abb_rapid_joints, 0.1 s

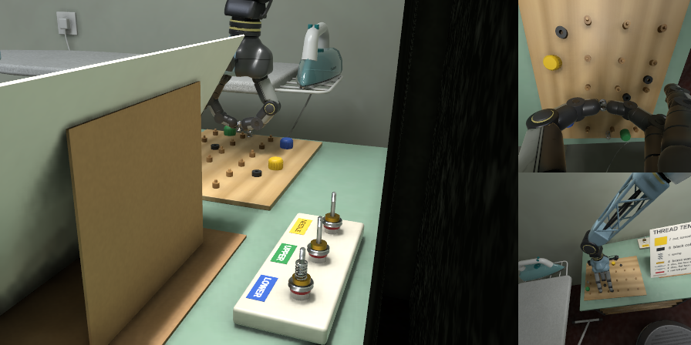R joints -2 53 44 105 -47 46 -104, 583 369 825, -6 0 -100, -99 8 6, 8, tips 0 -19 158, 30 106 171, 0 13 160, -30 106 171. Torso joints 496. Camera 843 -566 1077, -21 92 -34, 97 23 2
MoveAbsJ [-2.2,53.3,44.1,104.7,-47.4,46.0,-104.2], vmax, fine, tool0;
g_MoveTo 8.3;
Set_thumb [0.0,-19.1,157.7];
Set_index [30.3,106.4,170.6];
Set_middle [0.0,12.5,159.8];
Set_ring [-30.3,105.8,170.7];
Set_torso [495.7];

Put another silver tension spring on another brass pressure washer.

MoveAbsJ [2.4,53.2,44.9,103.2,-46.1,47.5,-105.9], vmax, fine, tool0;
g_MoveTo 0.0;
Set_thumb [0.0,-16.9,156.9];
Set_index [30.3,106.6,169.9];
Set_middle [0.0,8.9,158.3];
Set_ring [-30.3,105.7,170.8];
